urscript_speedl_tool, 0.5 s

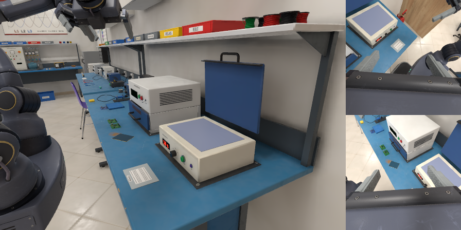R -186 -37 660, 4 59 80, 100 -3 -3, 110. L -348 -60 854, 55 68 -48, -45 -24 -86, 110. Camera 1254, -1 32 95, 100 3 0

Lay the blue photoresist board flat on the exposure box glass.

speedl(in_tool([0.000, -0.061, 0.236, 0.12, -0.03, 0.24]), a=5) # right
rq_move(0) # right
speedl(in_tool([0.000, -0.002, 0.000, 0.00, 0.00, 0.00]), a=5) # left
rq_move(0) # left
